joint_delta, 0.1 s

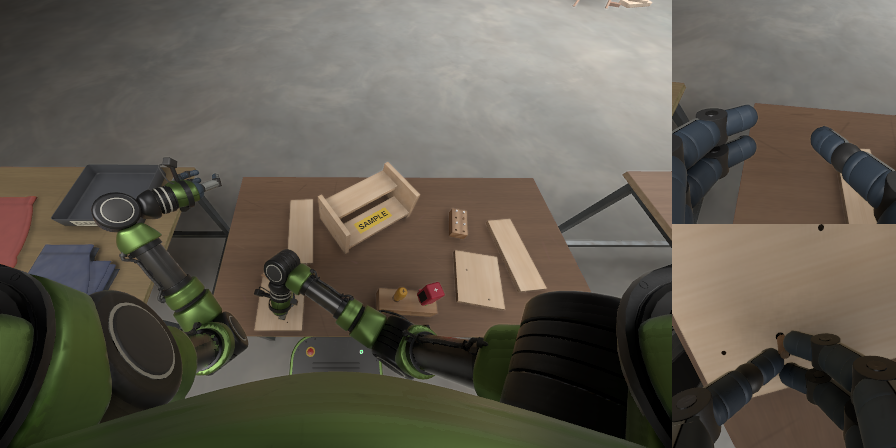R joints -56 8 87 35 -106 72, 269 164 61, 7 3 -100, 98 -18 7, 0, tips 0 -9 146, 12 8 147, -12 4 146. L joints 38 6 126 68 -100 63, 552 370 379, 86 0 -51, 0 -100 0, 35, tips 0 27 146, 12 -26 147, -12 -26 147. Torso joints 720. Base. Head 0 60. Camera 99 2 909, 50 0 -87, 0 -100 0

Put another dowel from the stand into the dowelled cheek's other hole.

R499499497499504499500t500503499i500494498m500500500 Lt500500500i500500500m500500500 B500500500 E499500
